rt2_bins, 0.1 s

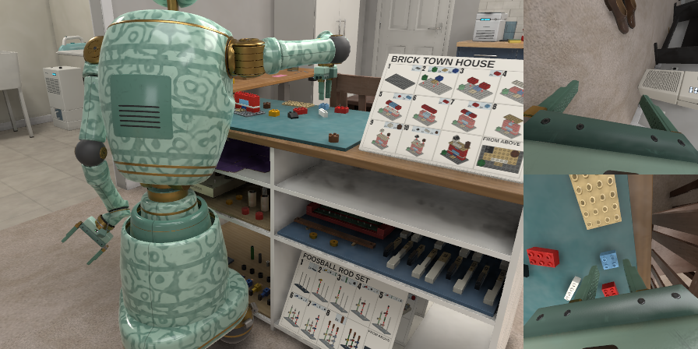R 608 -433 845, -1 -1 -100, 92 -40 -1, 43. L 18 392 362, -43 63 -64, -4 70 72, 110. Base. Camera -1089 -561 1148, 91 21 -36, 22 -97 -1

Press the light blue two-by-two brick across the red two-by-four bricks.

0 127 128 122 128 128 130 155 128 128 128 128 128 128 0 128 128 128
